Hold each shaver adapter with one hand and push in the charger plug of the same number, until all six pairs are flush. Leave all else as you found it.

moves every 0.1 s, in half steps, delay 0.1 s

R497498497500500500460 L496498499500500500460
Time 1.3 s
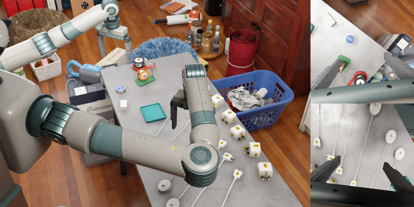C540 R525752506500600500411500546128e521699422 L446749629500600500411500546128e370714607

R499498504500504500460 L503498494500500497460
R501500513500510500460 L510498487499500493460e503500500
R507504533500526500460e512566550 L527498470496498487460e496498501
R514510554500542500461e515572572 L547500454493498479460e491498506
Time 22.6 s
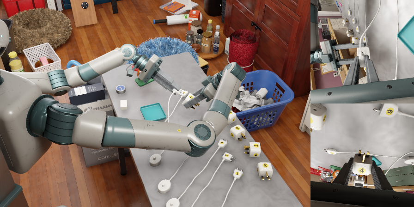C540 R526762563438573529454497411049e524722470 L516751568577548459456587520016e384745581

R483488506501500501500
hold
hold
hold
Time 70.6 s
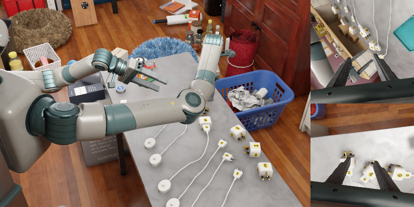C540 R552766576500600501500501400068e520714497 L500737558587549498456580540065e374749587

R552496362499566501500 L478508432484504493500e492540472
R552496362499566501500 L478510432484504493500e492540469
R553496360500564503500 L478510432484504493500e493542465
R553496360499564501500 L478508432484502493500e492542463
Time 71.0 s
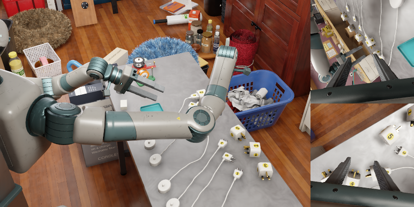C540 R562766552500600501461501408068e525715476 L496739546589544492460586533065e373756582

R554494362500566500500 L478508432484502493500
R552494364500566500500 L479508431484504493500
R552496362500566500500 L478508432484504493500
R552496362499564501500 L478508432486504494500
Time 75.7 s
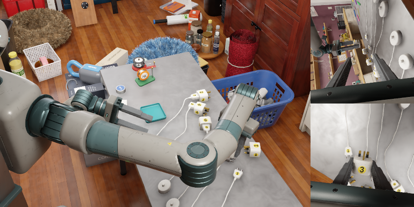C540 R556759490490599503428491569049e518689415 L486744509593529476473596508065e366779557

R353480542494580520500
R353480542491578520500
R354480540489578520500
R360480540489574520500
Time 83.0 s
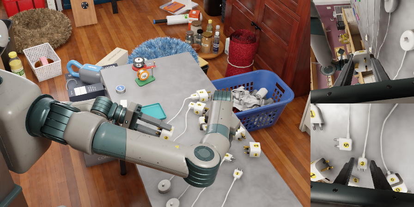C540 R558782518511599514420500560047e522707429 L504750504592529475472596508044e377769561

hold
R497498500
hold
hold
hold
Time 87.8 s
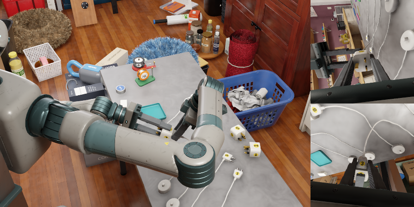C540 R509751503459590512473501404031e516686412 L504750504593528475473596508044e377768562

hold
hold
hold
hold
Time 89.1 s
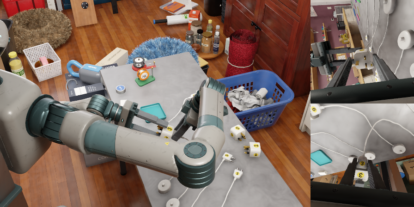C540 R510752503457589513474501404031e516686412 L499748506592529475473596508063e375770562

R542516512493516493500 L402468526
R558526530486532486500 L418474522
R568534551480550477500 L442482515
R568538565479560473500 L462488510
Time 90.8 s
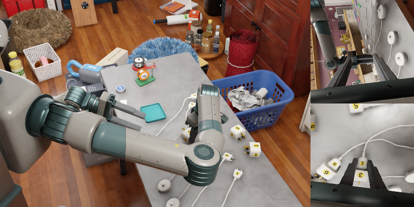C540 R531777521488598514424500435031e523706429 L480742511592529475473596508063e364773571

hold
R497498500
hold
R496494499 L499498499
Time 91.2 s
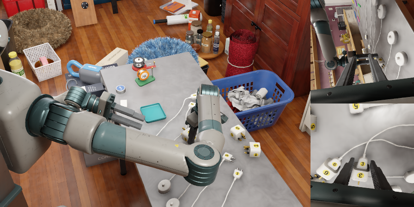C540 R531777521489598513424500435047e523706429 L480742511592529475472596508037e364773571

R499484499 L501500496500502500500
R500470497 L510502493
R510446490499496499500 L520508489497506500500
R528432478497492497500 L531512483497508500500
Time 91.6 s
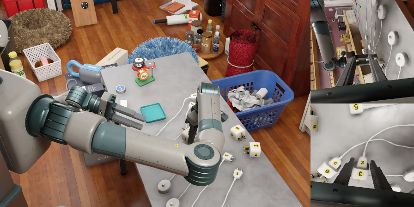C540 R531775521489598513424500435047e523705429 L481743510592529474472596508037e364772571

R561440454493484493500 L541514479496510501500e523484503
R587462434492478489500 L548516475496512501500e530480502
R605480418490474487500 L551518475493512501500e531478500
R611492416489474486500 L551520475493512501500e530480499
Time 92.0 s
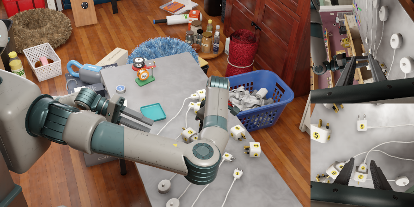C540 R542766513492599509431501428047e522702427 L489746507590529467472596507037e368770571

R604506420487474487500 L547518476493512501500e530478499
R589522431489478489500 L543516478494510500500e528478497
R560542452492484491500 L535512482494508500500e525480497
R530552473 L528510486497506500500e521484499
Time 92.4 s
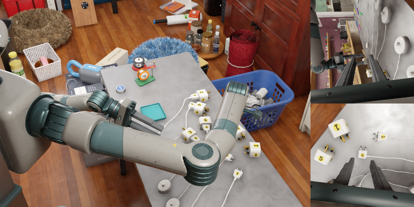C540 R560768500497600502442500418047e522699424 L497749503588528461472596505037e372767570

R509546489 L520504489497506500500
R500532497 L511502492
hold
hold
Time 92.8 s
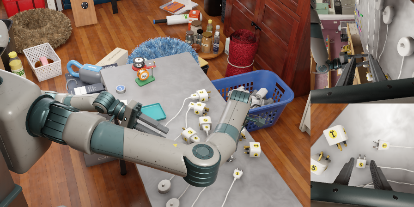C540 R563776498499600500444500417047e521700424 L501751501586527457472596504037e375765570

hold
R497500500
R499508501
R499518501
R499526501
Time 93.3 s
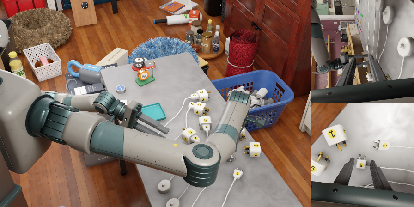C540 R563776498499600500444500417047e521700424 L501751501586527457472596504037e375765570

R500530500499502499500
R499524499
R497514500
R497504500
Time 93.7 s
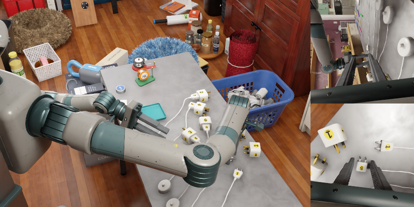C540 R563782498499600500443499418047e522702425 L501751501586527457472596504037e375765570

hold
hold
R497498500500500500472
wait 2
R499498499
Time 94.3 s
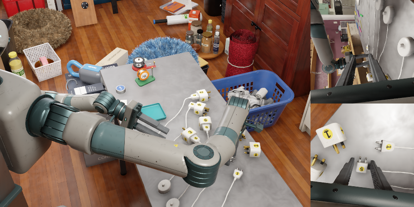C540 R563783499499600500443499418047e522703425 L501751501586527457472596504037e375765570

hold
hold
R497498500
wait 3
R494484497
R492468494
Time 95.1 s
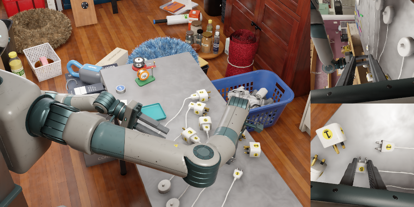C540 R563783498499600500443499418031e522703425 L501751501586527457472596504037e375765570

R486434489501500501500
R472410486503498503500
R432404486503494508500
R390414488503490517500
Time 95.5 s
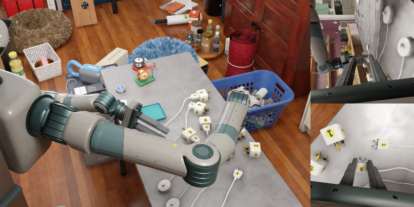C540 R561774497499600500444500417031e521698422 L501751501586527457472596504037e375765570

R356434494504488524500
R342452499506486528500
R343464501507486530500
R352470501507486527500
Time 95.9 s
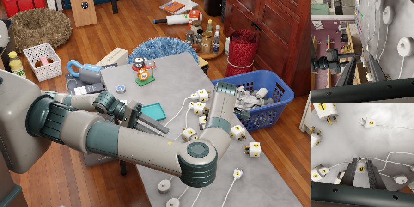C540 R540762496489599502449496414031e518688415 L501751501586527457472596504037e375765570

R373474499507490524500
R397478501506492520500
R425484501504494516500e496500493
R450488501e499506496
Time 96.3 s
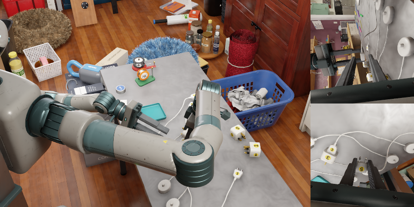C540 R518757496475597505456493410031e515682410 L501751501586527457472596504037e375765570

R473494501e501508501
Re500498500
R494498500
hold
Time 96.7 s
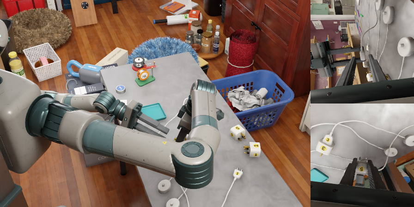C540 R512756496471596505458492410031e514683410 L501751501586527457472596504037e375764570

hold
L507502493
L518506487501500499500
L531512480
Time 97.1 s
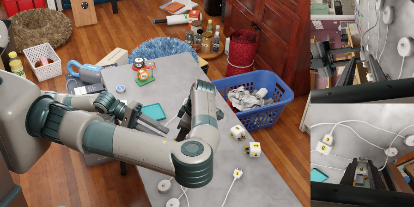C540 R512756496471596505458492410031e514682410 L502751501586527457472596504037e376765570

L540512478
L538512479
L533510482
L521506487
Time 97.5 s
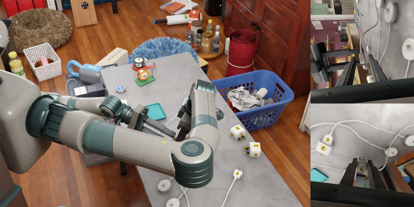C540 R512756496471596505458492410031e514682410 L508753498586527457472596505037e380764566

L511502492
hold
hold
hold
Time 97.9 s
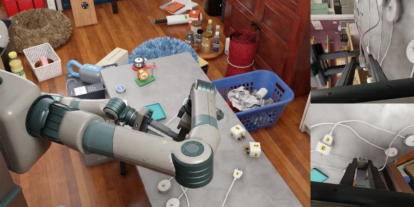C540 R512756496471596505458492410031e514682410 L511754496586527457472596505037e382763563

L499498499500500500463
hold
hold
L499498499
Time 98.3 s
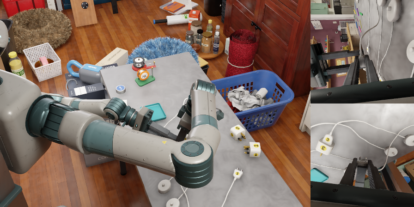C540 R512756496471596505458492410031e514682410 L512754496586527457472596505016e382763563

hold
hold
R497498500500500500519
hold
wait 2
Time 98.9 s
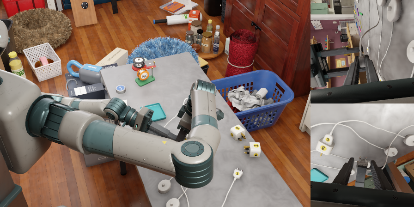C540 R512756496471596505458492410050e514682410 L512754496586527457472596505016e383763563

R499490499
R503480497
R516462501
R535446507499504499500
R565452523494512494500
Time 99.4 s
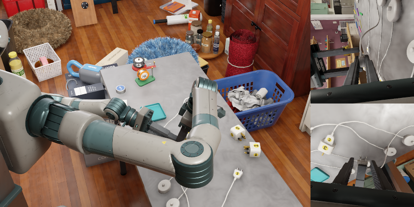C540 R514753496471596505458492410050e514682410 L512754496586527457472596505016e383763563

R593480543492522489500
R613510557490530487518
R623530567490534484500e543592595
R624538568489534483500e536592605
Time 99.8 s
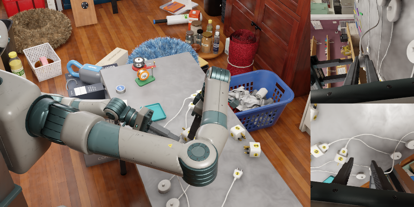C540 R530750503477597504446491416066e519692418 L512754496586527458472596505016e383763563

R623538570490534482500
R623540570492534480500
R624540568492536480500
R620540567492534480500
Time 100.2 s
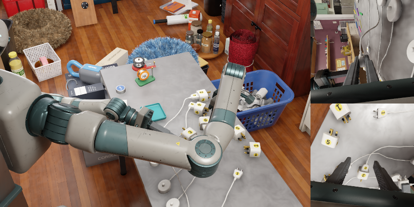C540 R551756516486599503430492429068e525706436 L512754496586527458472596505016e382763563

R613538563493532482500
R599536554496528482500
R579534543497524483500
R554532529497516486500
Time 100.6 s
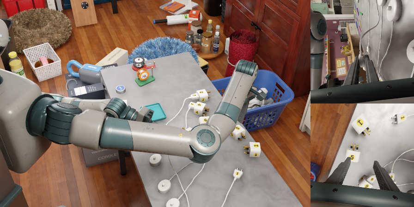C540 R570763526495600501417496444068e526713455 L512754496586527458472596505016e382763563

R530528516
R511520506
hold
hold
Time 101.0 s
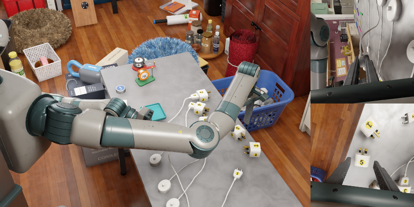C540 R576768529499600500414499448068e526715462 L512754496586527457472596505016e382763563

R497498500
hold
hold
R497506500500502500500
R497518500
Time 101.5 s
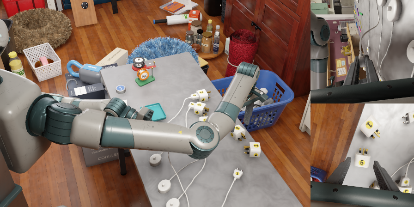C540 R576769530500600500414500448068e526716462 L512754496586527457472596505016e382763563

R497534500
R497544500
R497546500
R497538500
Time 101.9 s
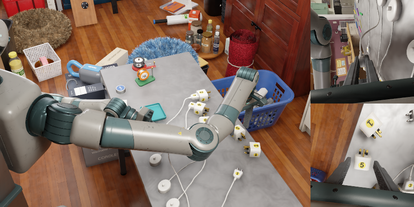C540 R576775530500600500414500449068e526718462 L512754496586527457472596505016e382763563

R499526499
R499514499
hold
R496500499
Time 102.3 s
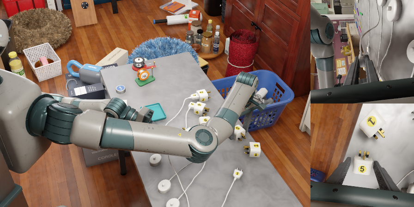C540 R576780530500600500414500449068e525720462 L512754496586527457472596505016e382763563

hold
R496498499500502500469
hold
R497498500
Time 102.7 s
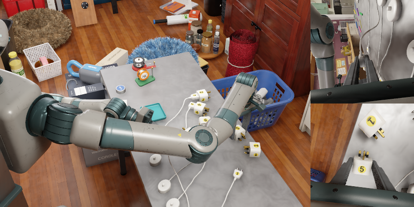C540 R576780530500600500414500449050e525720461 L512754496586527457472596505016e382763563

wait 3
R499486499
R499470499
R494440497501498499500
R487416490501496501500
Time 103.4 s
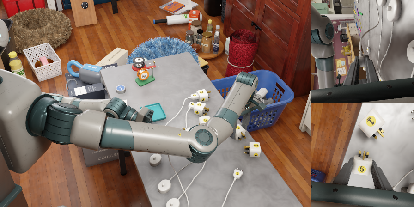C540 R576779530500600500414500450049e525720462 L512754496586527457472596505016e382763563

R459414467503486506500e506464455
R428428442503476511500
R401456418504466516500
R389478408506462520500
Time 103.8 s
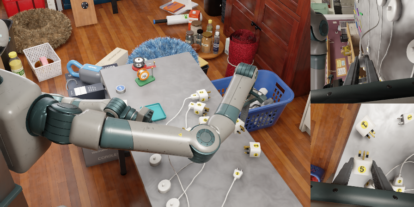C540 R571766525498600501417499444049e526714454 L512754496586527457472596505016e382763563

R384492403507460521500
R383498405508460523500
R382498406510460521500
R382498406510462521500
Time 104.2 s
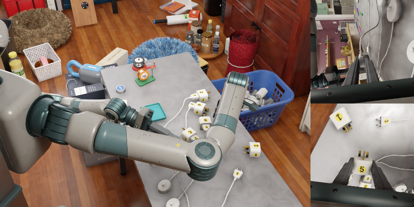C540 R552764509488599503433494426049e523705431 L512754496586527457472596505016e382763563

R387496412510464518500
R394494422510468518500
R407492446508476514500
R420490470507484510500e476452467
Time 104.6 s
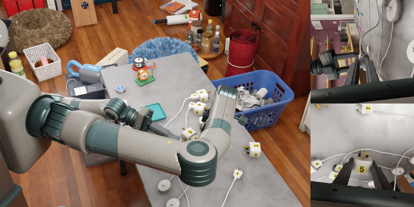C540 R533764494477597504451492413049e517685414 L512754496586527457472596505016e382763563

R441488491504490507500e487480482
R462490501e496498493
R480492503
R490496501500500500500
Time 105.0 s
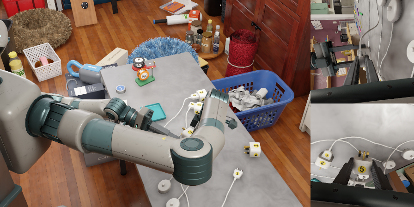C540 R523762491472596505459493409049e513679409 L512754496586527457472596505016e382763563

hold
hold
hold
Le504490507
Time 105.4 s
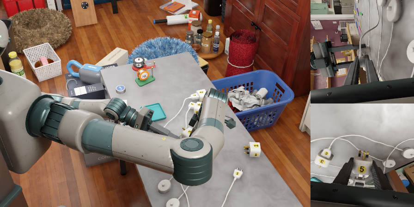C540 R522762491472596505459493409049e513679409 L512754496586527457472596505016e383763563

Le508474523
Le513454541
Le517440551
Le520434551
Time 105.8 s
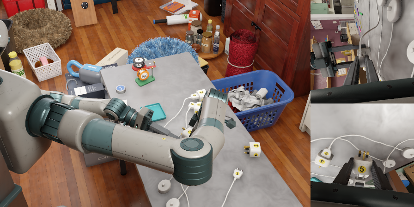C540 R522762491472596505459493409049e513679409 L512754496586527458472596505016e383760566

Le521434547
Le521434541
Le521434538
Le520436531
